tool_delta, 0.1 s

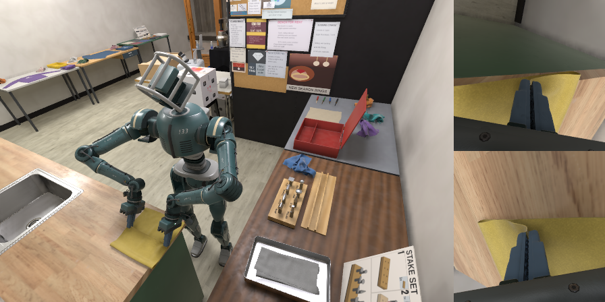R -547 917 637, -27 82 -50, 38 57 73, 2. L -339 920 534, -27 83 -49, -39 -56 -73, 2. Base. Camera 1005, -4 61 79, 100 7 0

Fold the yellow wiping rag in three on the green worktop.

R500501500501500500498 L501500500500500500499 B500500500
